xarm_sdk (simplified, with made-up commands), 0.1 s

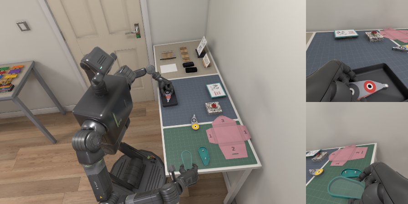R 441 -104 80, -27 75 -61, 94 34 0, 21, tips 14 24 125, 14 75 125, 6 45 63, -10 43 56, -22 42 51. L 198 441 22, 24 -58 -78, -92 -39 1, 24, tips 15 -19 124, 15 -71 125, 6 -45 63, -10 -43 56, -22 -42 51. Base. Camera 500 -544 1056, -27 62 -73, 95 29 -11
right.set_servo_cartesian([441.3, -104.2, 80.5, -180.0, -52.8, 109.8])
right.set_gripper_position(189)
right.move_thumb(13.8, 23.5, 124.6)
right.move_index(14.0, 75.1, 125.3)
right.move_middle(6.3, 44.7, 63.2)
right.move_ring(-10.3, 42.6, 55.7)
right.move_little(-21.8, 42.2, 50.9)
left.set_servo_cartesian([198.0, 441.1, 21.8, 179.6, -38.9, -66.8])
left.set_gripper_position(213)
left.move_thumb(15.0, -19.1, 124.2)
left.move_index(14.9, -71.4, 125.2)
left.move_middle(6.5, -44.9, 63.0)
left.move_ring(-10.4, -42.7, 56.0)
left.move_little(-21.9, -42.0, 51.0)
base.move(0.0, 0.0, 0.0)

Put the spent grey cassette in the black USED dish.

right.set_servo_cartesian([441.3, -104.2, 80.5, -179.9, -52.8, 109.8])
right.set_gripper_position(55)
right.move_thumb(16.3, 48.5, 117.7)
right.move_index(17.3, 52.3, 119.6)
right.move_middle(6.4, 44.8, 63.1)
right.move_ring(-10.5, 42.9, 55.3)
right.move_little(-21.5, 42.1, 51.0)
left.set_servo_cartesian([198.2, 441.3, 21.4, 179.6, -39.1, -66.8])
left.set_gripper_position(233)
left.move_thumb(15.0, -17.0, 124.2)
left.move_index(14.6, -72.7, 124.9)
left.move_middle(6.5, -44.9, 64.1)
left.move_ring(-10.6, -43.0, 55.7)
left.move_little(-21.6, -42.0, 51.1)
base.move(-0.1, 0.1, 0.0)
